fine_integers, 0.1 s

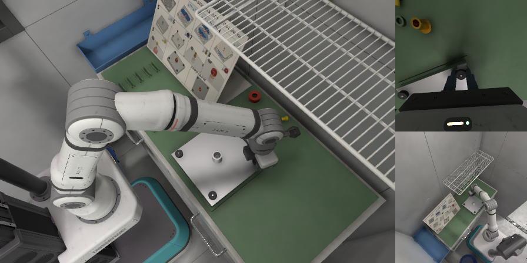R 533 -256 54, 0 0 -100, -29 -96 0, 22. Base. Camera 262 -434 868, 21 41 -89, 80 -60 -9
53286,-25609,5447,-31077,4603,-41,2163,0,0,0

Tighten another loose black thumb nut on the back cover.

53265,-25703,5424,-31078,4591,-38,3163,0,0,1
